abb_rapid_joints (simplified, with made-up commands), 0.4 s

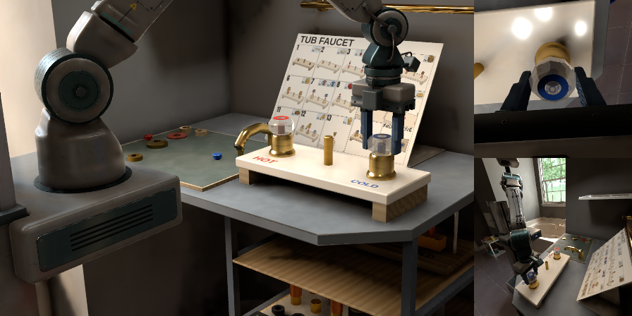R joints 24 41 -13 92 11 48 -40, 530 -300 123, 0 0 -100, -2 -100 0, 53. Torso joints 568. Base. Camera -558 -961 496, 69 66 -30, 68 -73 -4
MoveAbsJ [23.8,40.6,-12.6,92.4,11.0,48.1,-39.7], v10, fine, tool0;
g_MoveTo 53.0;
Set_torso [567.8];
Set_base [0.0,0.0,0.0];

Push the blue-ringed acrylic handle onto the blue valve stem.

MoveAbsJ [23.7,41.0,-12.7,91.9,10.8,48.8,-39.4], v10, fine, tool0;
g_MoveTo 66.0;
